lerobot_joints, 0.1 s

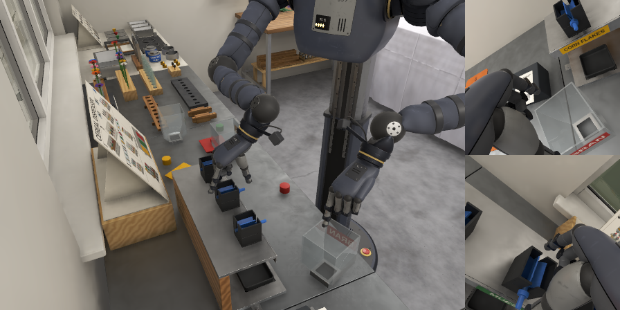R joints 50 9 -69 80 11 -95 89, 589 -31 222, 2 -2 -100, 87 -49 3, 64, tips 15 -8 124, 15 100 125, 6 43 68, -10 41 59, -22 40 54. L joints 45 60 -70 109 36 -50 47, 515 248 219, 0 0 -100, -97 24 0, 65, tips 15 7 124, 15 -102 125, 6 -43 74, -10 -40 66, -21 -39 60. Torso joints 889. Base. Camera 1151 461 819, -63 -54 -56, -62 78 -5
{"right_j1.pos": 50.4, "right_j2.pos": 8.7, "right_j3.pos": -69.1, "right_j4.pos": 79.9, "right_j5.pos": 10.5, "right_j6.pos": -94.5, "right_j7.pos": 88.7, "right_grip.pos": 67, "right_thumb_x.pos": 14.5, "right_thumb_y.pos": -7.6, "right_thumb_z.pos": 124.4, "right_index_x.pos": 14.9, "right_index_y.pos": 100.3, "right_index_z.pos": 125.4, "right_middle_x.pos": 6.0, "right_middle_y.pos": 43.3, "right_middle_z.pos": 68.0, "right_ring_x.pos": -10.3, "right_ring_y.pos": 41.2, "right_ring_z.pos": 59.2, "right_little_x.pos": -22.0, "right_little_y.pos": 40.2, "right_little_z.pos": 54.1, "left_j1.pos": 45.0, "left_j2.pos": 60.0, "left_j3.pos": -70.4, "left_j4.pos": 109.5, "left_j5.pos": 36.2, "left_j6.pos": -49.7, "left_j7.pos": 46.6, "left_grip.pos": 67, "left_thumb_x.pos": 15.0, "left_thumb_y.pos": 7.3, "left_thumb_z.pos": 124.2, "left_index_x.pos": 14.9, "left_index_y.pos": -101.6, "left_index_z.pos": 125.0, "left_middle_x.pos": 6.1, "left_middle_y.pos": -43.2, "left_middle_z.pos": 74.0, "left_ring_x.pos": -10.1, "left_ring_y.pos": -40.3, "left_ring_z.pos": 66.4, "left_little_x.pos": -21.3, "left_little_y.pos": -39.0, "left_little_z.pos": 59.6, "t1.pos": 889.4, "forward.pos": 0.0, "left.pos": 0.0, "turn_left.pos": 0.0}

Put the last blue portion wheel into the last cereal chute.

{"right_j1.pos": 50.5, "right_j2.pos": 12.9, "right_j3.pos": -67.2, "right_j4.pos": 87.2, "right_j5.pos": 11.9, "right_j6.pos": -98.4, "right_j7.pos": 87.3, "right_grip.pos": 67, "right_thumb_x.pos": 14.6, "right_thumb_y.pos": -8.1, "right_thumb_z.pos": 124.6, "right_index_x.pos": 14.9, "right_index_y.pos": 100.9, "right_index_z.pos": 125.6, "right_middle_x.pos": 6.0, "right_middle_y.pos": 43.2, "right_middle_z.pos": 73.0, "right_ring_x.pos": -10.3, "right_ring_y.pos": 40.3, "right_ring_z.pos": 63.6, "right_little_x.pos": -21.0, "right_little_y.pos": 38.2, "right_little_z.pos": 57.1, "left_j1.pos": 45.0, "left_j2.pos": 59.9, "left_j3.pos": -70.4, "left_j4.pos": 109.6, "left_j5.pos": 36.1, "left_j6.pos": -49.9, "left_j7.pos": 46.7, "left_grip.pos": 68, "left_thumb_x.pos": 14.9, "left_thumb_y.pos": 7.4, "left_thumb_z.pos": 124.2, "left_index_x.pos": 15.4, "left_index_y.pos": -102.1, "left_index_z.pos": 124.9, "left_middle_x.pos": 6.2, "left_middle_y.pos": -43.2, "left_middle_z.pos": 74.1, "left_ring_x.pos": -10.2, "left_ring_y.pos": -40.4, "left_ring_z.pos": 65.8, "left_little_x.pos": -21.1, "left_little_y.pos": -38.9, "left_little_z.pos": 59.7, "t1.pos": 889.3, "forward.pos": 0.0, "left.pos": 0.0, "turn_left.pos": 0.0}
